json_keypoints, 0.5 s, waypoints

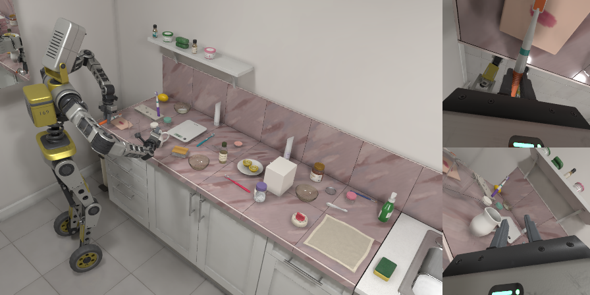R 442 -309 171, 64 76 1, 32 -28 90, 34. L 302 94 57, -17 -7 -98, 39 -92 0, 16. Base. Camera -340 -1919 1325, 50 65 -57, 82 -57 8
{"right": {"points": [364.8, -400.4, 170.0, 433.5, -301.1, 146.5, 450.8, -316.1, 194.9]}, "left": {"points": [322.9, 102.6, 175.3, 309.4, 77.6, 57.4, 295.6, 110.4, 57.4]}, "base": [0.0, 0.0, 0.000]}

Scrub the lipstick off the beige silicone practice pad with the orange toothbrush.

{"right": {"points": [364.8, -400.5, 169.8, 433.5, -301.2, 146.2, 450.8, -316.2, 194.7]}, "left": {"points": [317.8, 99.2, 137.9, 297.7, 79.6, 20.8, 289.5, 97.8, 20.9]}}
